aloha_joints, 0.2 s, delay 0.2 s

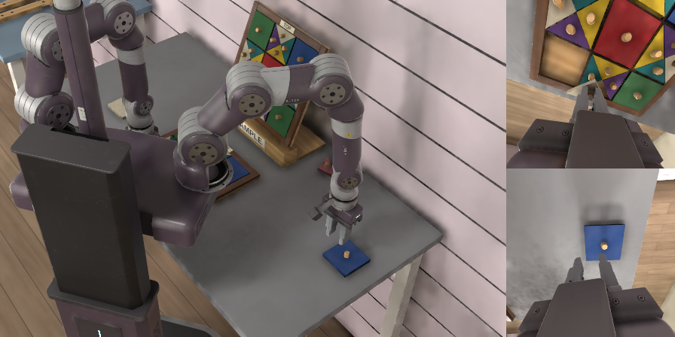R joints 70 40 32 101 3 7 -44, 177 -499 78, 0 1 -100, -48 -88 -1, 32. L joints -28 18 63 98 -4 1 9, 280 69 78, 0 0 -100, -40 -92 0, 13. Torso joints 826. Base. Camera -965 -590 1389, 69 19 -69, 28 -96 1
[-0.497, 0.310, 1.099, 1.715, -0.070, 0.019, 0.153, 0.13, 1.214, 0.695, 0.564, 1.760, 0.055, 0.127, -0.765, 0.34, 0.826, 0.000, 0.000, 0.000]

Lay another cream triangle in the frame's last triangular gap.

[-0.576, 0.377, 1.136, 1.683, 0.026, -0.052, 0.088, 0.00, 1.273, 0.809, 0.524, 1.625, -0.004, 0.180, -0.743, 0.34, 0.826, 0.000, 0.000, 0.000]
